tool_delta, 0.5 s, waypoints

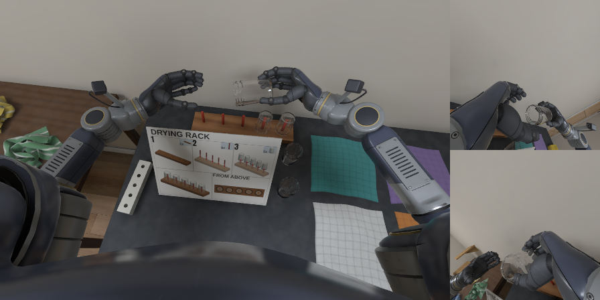R 102 404 370, -96 27 3, 0 -12 99, 50, tips 15 14 124, 21 77 125, 3 80 125, -13 74 121, -28 90 109. L -76 396 356, 100 0 -9, -9 0 -100, 78, tips 15 0 125, 21 -93 126, 4 -93 125, -12 -94 122, -27 -92 108. Base. Head 6 64. Camera 801, 0 90 43, 100 0 0

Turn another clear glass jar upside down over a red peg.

R470554503516441470485t501521497i500489498m500492498r500498499l500500500 L500500496499500501501t500500500i500500500m500500500r500500500l499496498 B500500500 E500500
